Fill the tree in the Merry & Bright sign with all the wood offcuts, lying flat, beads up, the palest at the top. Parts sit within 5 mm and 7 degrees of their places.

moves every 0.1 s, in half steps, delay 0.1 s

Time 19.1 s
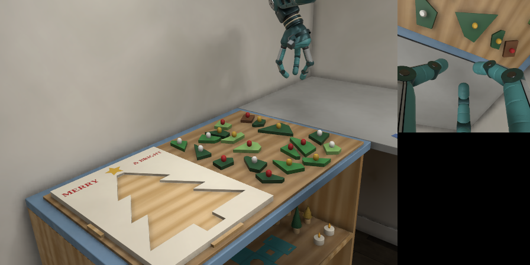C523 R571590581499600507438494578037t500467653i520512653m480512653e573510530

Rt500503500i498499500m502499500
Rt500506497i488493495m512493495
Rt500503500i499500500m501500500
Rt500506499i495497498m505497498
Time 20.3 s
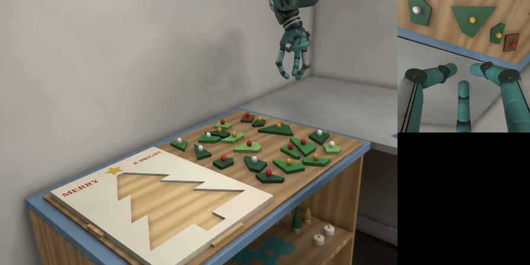C523 R571592584500599513443489582024t500480653i517510652m483510652e573513529

R499530530521532498500e503550489
R499530533525536499500e503554489
R501532531527542501500e505558483
R503532528530548501500
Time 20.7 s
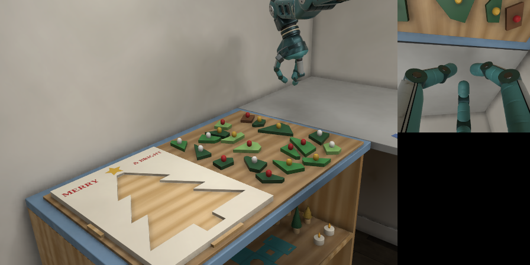C523 R571597590505597525460478589024t500480653i517510652m483510652e574522528

R505534521530554504500
R506532514530558506500
R509532505528562508500
R511532494527566509500
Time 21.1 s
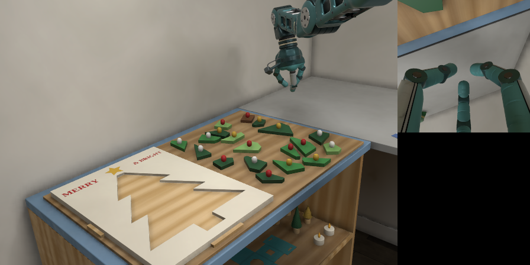C523 R572604595517589543501456590024t500480653i517510652m483510652e575537523

R509532481524568512500
R508530469522570515500
R506528456517570519500
R504528443515572522500
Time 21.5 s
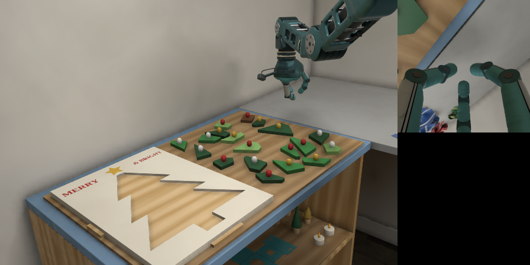C523 R574610590532584545546445570024t500480653i517510652m483510652e577552514

R503526433512570525500
R497524425508568527500
R491520420503566528500
R485516414501564528500
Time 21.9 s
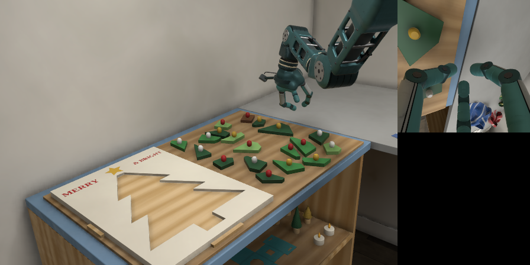C523 R574616576536587534582454533024t500480653i517510652m483510652e580567500

R480510411496560530500
R477506411495554531500
R474502414494548530500
R474498417491544530500
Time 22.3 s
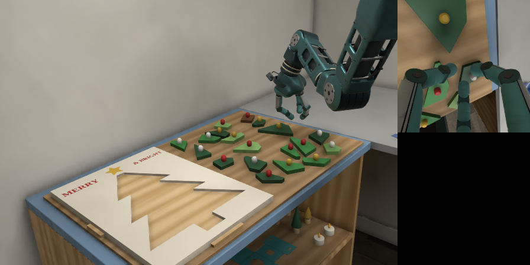C523 R570618559528594520596471500024t500480653i517510652m483510652e583577486

R473494421489540529500
R474492428489534526500
R474490437491528521500
R478490448491524519500
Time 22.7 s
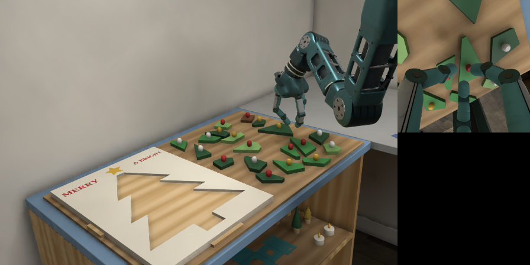C523 R564617541511599507595491471024t500480653i517510652m483510652e585582473

R482490458490518516500
R488492466493514513500
R491494478496508507500
R496498490497504503500
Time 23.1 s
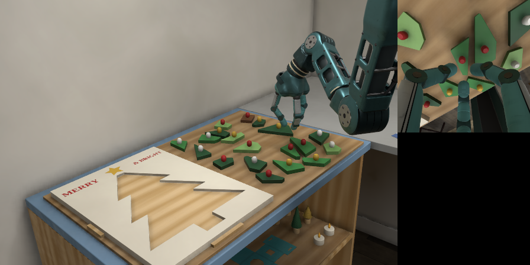C523 R560615532501600501592500460024t500480653i517510652m483510652e586584466

hold
R500500500
hold
hold
R500528497
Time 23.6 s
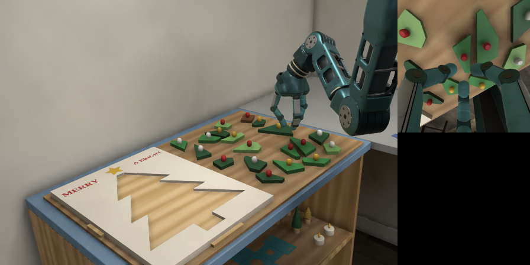C523 R559614531500600500591500459024t500480653i517510652m483510652e586585465

R501558496
R501574496
R501570499
R501556499
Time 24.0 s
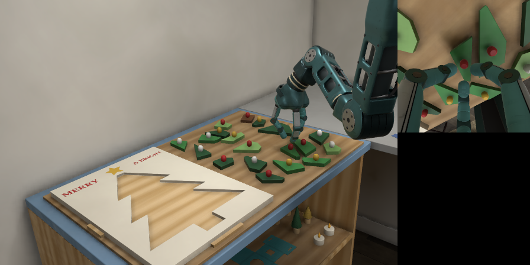C523 R560626531500600499591500459024t500480653i517510652m483510652e587585462

R500538500
R500518500
hold
hold
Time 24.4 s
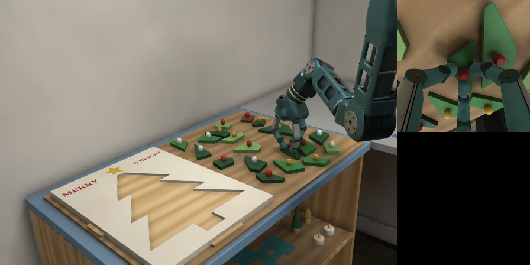C523 R560632531500600500591500459024t500480652i517510652m483510652e587586460

Rt500505500i496498500m504498500
R500502500
Rt500505500i496498500m504498500
Rt500505500i496498500m504498500
Rt500503500i499500500m504498500
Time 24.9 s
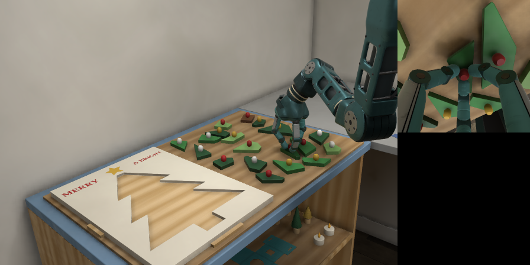C523 R560632531500600500591500459016t500484653i514508653m486508652e587586460

Rt500500499m504497500
Rt500502499i498499499m501499499
Rt500507497i491495496m506496496
Rt500513495i486491493m512493493
Rt500515493i482490490m516491490
R500494500500498500500
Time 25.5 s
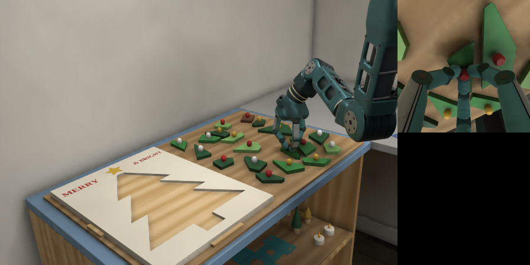C523 R560632531500600500591500459011t500486652i513508652m489506652e587586460

R500478503503496500500
R494458506507484498500
R484442502510468496500
R469442495514444494500
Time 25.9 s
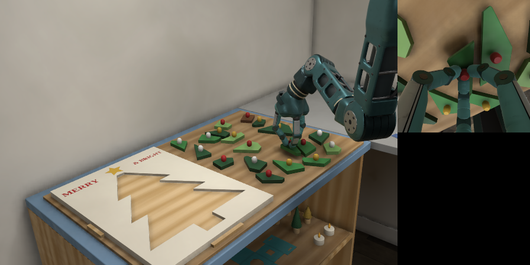C523 R559628531500600502593500464010t500487652i513507652m489506652e587586460

R452452487517422494500
R440466479517406494500
R437474476518402493500
R429474482524404495500
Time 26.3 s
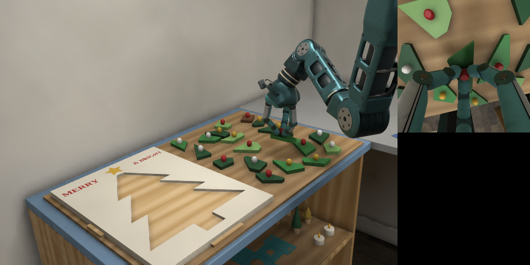C523 R551618529501599515599497514010t500487652i513507652m489506652e585585464

R414472498535406501500
R400468509544410506500
R393468511550412506500
R390466508552414503500
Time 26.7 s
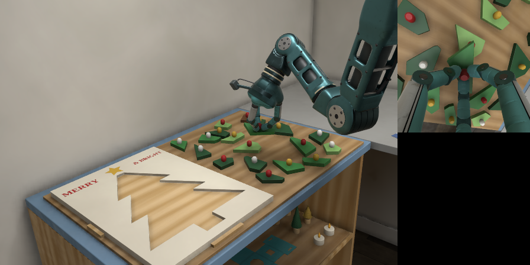C523 R533612528485593534568484571010t500487652i513507652m489506652e580584467

R393468503557416499500
R399472495558416494500
R409478488558418486500
R418480482558418480500
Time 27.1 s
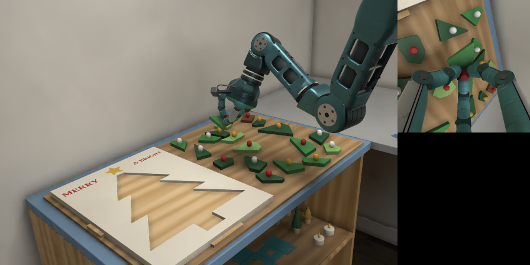C523 R510605530459576551518452586010t500487652i513507652m489506652e573582468

R425484478557420475500
R436490472556420468500
R444496466553422462500
R455502460549422458500
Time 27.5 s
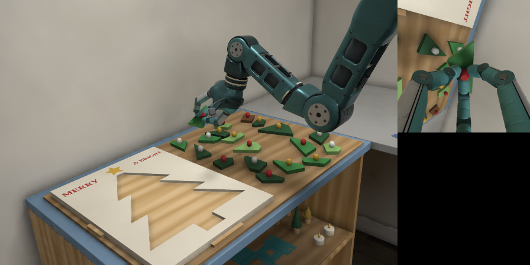C523 R495602526443564551470426560010t500487652i513507652m489506652e566581467

R465506456546422452500
R475510451541422448500
R482516447536422445500
R493522441528422444500
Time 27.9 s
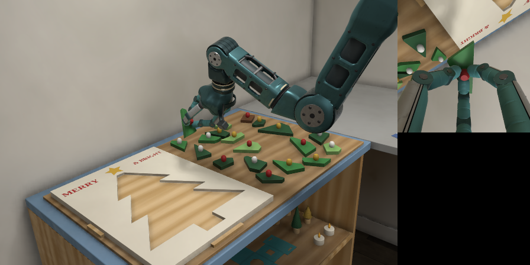C523 R486603516438569537424435496010t500487652i513507652m489506652e560579463

R501524435521422440500i483489489m515492491
R508528428514420439500i484489489
R515530423506420439500i484489490
R518532423500418442500i484489490
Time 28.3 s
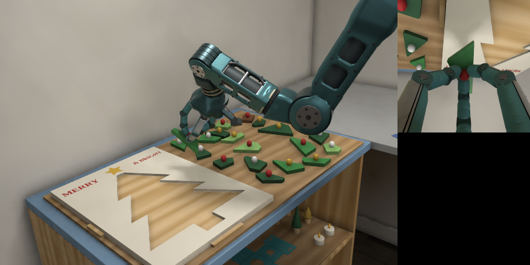C523 R486609502455588519423473442010t500487652i513507652m489506652e555578459

R514528428496414446500i484489490
R497526436498410456500i484489490
R473522453504406470500i484489490
R460524464505408483500i484489490
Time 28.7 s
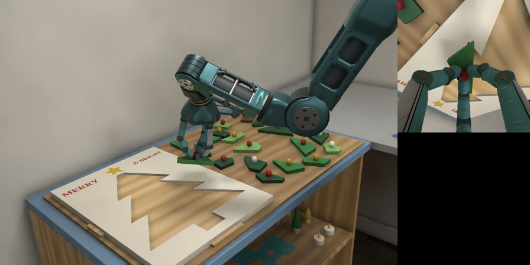C523 R489615486486599500465495406010t500487652i513507652m489506652e551577455

R461528471505418489500i484489490
R475530479503442491500i484489490
R491532489501468493500i484489490
R500526497500486497500i484489490
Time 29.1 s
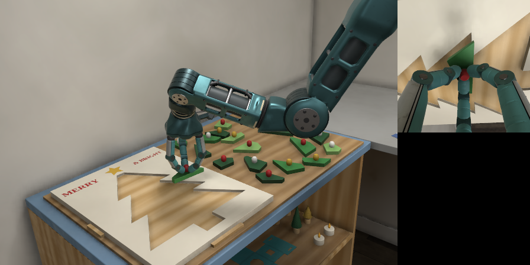C523 R482621480498600499521500402010t500487652i513507652m489506652e550577453

Ri484489490
Ri484489490
Ri484489490
Ri484489490
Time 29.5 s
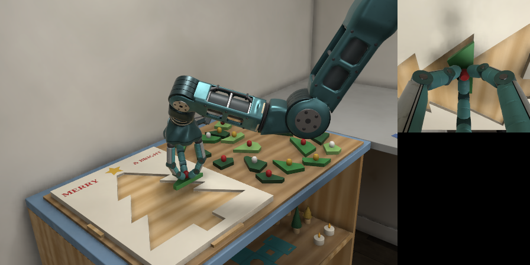C523 R482624480500600499528499404010t500487652i513507652m489506652e551577452

R500504500i484489490
R500508500501502499500i484489490
R499510501i484489490
R499510501i484489490
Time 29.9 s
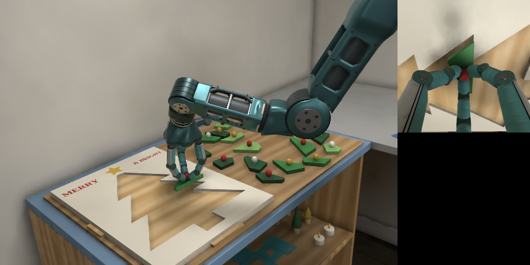C523 R482625480500600500527500404010t500487652i513507652m489506652e551577452

R499512501i484489490
R500512500i484489490
R500510500i484489490
R501512501i484489490
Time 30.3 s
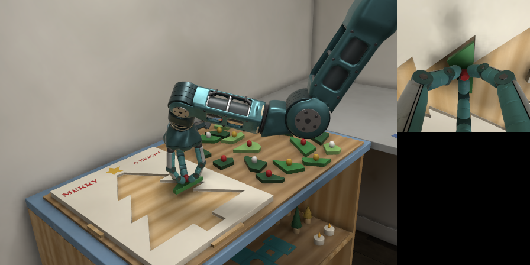C523 R481627480500600500527500404010t500487652i513507652m489506652e551577452

R503512500i484489490
R504510501i484488490
R504510501i484488490
R504510501i484488490
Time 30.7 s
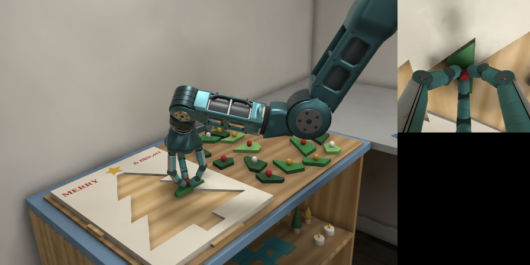C523 R482630480500600500527500404010t500487652i513507652m489506652e551578452

R503506500i484488490
Ri484488490
R501504501501500499500i484488490
Ri484488490
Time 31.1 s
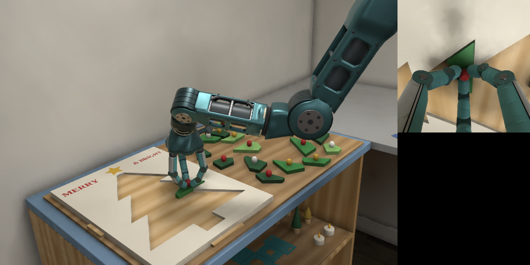C523 R482631480500600500527500404010t500487652i513507652m489506652e552578452

Rt501513493i484488490m515492491
R500500500500500500500t501513493i484488490
Rt501513493i484488490
Rt501513493i484488490
Rt501513493i484488490
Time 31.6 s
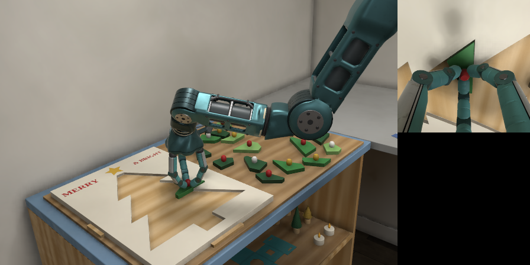C523 R482631480500600501527501404010t500487652i513507652m489506652e552578452

Rt501513494i485489491m514492492
Rt500506497i493494496m507496496
Rt500499500i500500501m500500501
Ri501500500m499500500
Rt500499500i501501500m499501500
Rt500498499i502501499m498501499
Rt500497499i503502499m497502499
Rt500495500i505503500m495503500
hold
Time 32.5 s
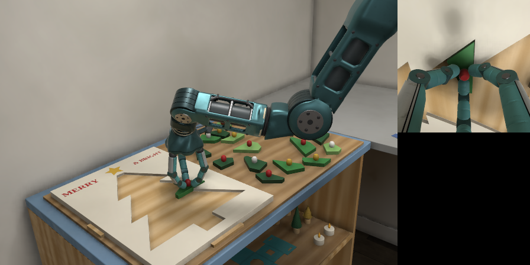C523 R482631480500600501527501404016t500484652i515509652m487507652e552578452

Ri502501501
hold
R500492500
R501482501
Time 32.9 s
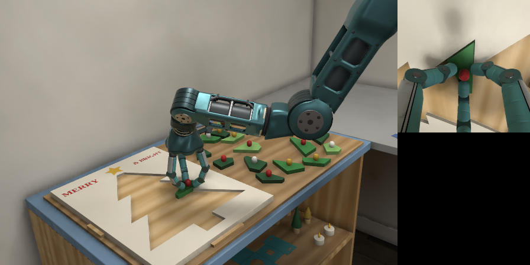C523 R482630480500600501527501404025t500479652i518511653m483510652e552578452

R510470512500502500500
R523462531500508500500i499500500
R542464554500514500500
R560472579500520500500
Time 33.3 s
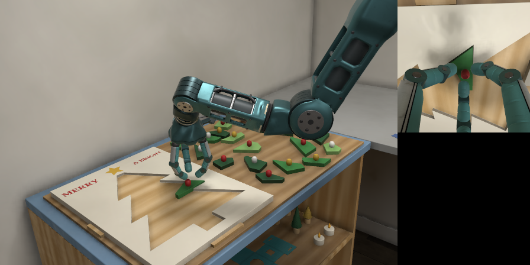C523 R486624484500600501523501403025t500479653i518511653m482510652e553578453

R573484594500524500500
R577488599500526500500
R579492600500526500500
R577494599501526499500
